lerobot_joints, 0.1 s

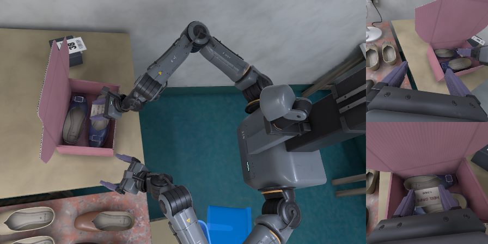R joints 106 34 -106 93 -60 -29 -32, 691 -188 168, 73 -5 -69, -7 -100 0, 58. L joints 97 41 -85 110 -54 -27 -56, 618 66 239, 73 -38 -57, -46 -89 0, 94. Torso joints 295. Base. Camera 625 241 1173, -27 -35 -90, -96 6 26
{"right_j1.pos": 105.7, "right_j2.pos": 34.1, "right_j3.pos": -105.6, "right_j4.pos": 92.9, "right_j5.pos": -59.8, "right_j6.pos": -28.5, "right_j7.pos": -31.5, "right_grip.pos": 62, "left_j1.pos": 97.1, "left_j2.pos": 40.9, "left_j3.pos": -85.0, "left_j4.pos": 110.0, "left_j5.pos": -53.7, "left_j6.pos": -27.0, "left_j7.pos": -56.2, "left_grip.pos": 100, "t1.pos": 294.9, "forward.pos": 0.0, "left.pos": 0.0, "turn_left.pos": 0.0}

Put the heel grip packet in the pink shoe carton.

{"right_j1.pos": 103.6, "right_j2.pos": 30.5, "right_j3.pos": -105.8, "right_j4.pos": 85.6, "right_j5.pos": -57.3, "right_j6.pos": -26.4, "right_j7.pos": -34.7, "right_grip.pos": 57, "left_j1.pos": 97.2, "left_j2.pos": 40.9, "left_j3.pos": -85.0, "left_j4.pos": 110.0, "left_j5.pos": -53.7, "left_j6.pos": -27.0, "left_j7.pos": -56.3, "left_grip.pos": 100, "t1.pos": 294.9, "forward.pos": 0.0, "left.pos": 0.0, "turn_left.pos": 0.0}
